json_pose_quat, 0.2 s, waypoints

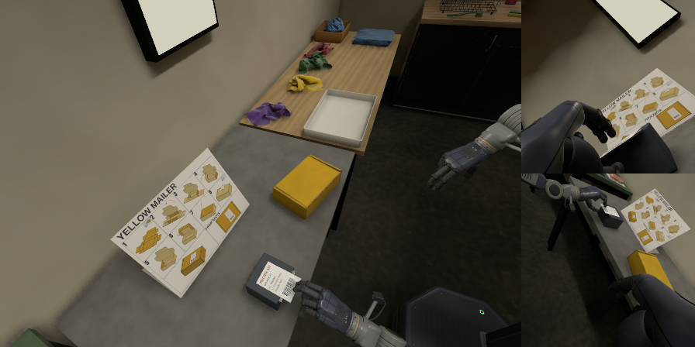R 357 -222 189, 0 0 -100, 82 57 0, 96, tips 15 -12 123, 24 106 124, 7 107 125, -10 40 66, -22 39 59. L 709 242 78, 88 -10 -47, -47 6 -88, 34, tips 15 -23 124, 24 -71 125, 6 -71 126, -10 -40 66, -22 -39 59. Base. Camera 672 479 834, 32 -61 -72, -92 -39 -8
{"right": {"position": [0.357, -0.222, 0.189], "rotation": [0.001, -0.464, -0.886, 0.000], "gripper": 0.096, "thumb": [0.015, -0.012, 0.123], "index": [0.024, 0.106, 0.124], "middle": [0.007, 0.107, 0.125], "ring": [-0.010, 0.040, 0.066], "little": [-0.022, 0.039, 0.059]}, "left": {"position": [0.709, 0.242, 0.078], "rotation": [0.342, -0.569, 0.642, -0.384], "gripper": 0.034, "thumb": [0.015, -0.023, 0.124], "index": [0.024, -0.071, 0.125], "middle": [0.006, -0.071, 0.126], "ring": [-0.010, -0.040, 0.066], "little": [-0.022, -0.039, 0.059]}, "base": [0.000, 0.000, 0.000]}

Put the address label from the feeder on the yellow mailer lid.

{"right": {"thumb": [0.015, -0.013, 0.123], "index": [0.024, 0.105, 0.124], "little": [-0.022, 0.040, 0.059]}, "left": {"position": [0.726, 0.241, 0.076], "rotation": [0.343, -0.570, 0.641, -0.384], "thumb": [0.015, -0.022, 0.124], "index": [0.024, -0.070, 0.125], "middle": [0.006, -0.072, 0.125], "little": [-0.021, -0.039, 0.060]}}
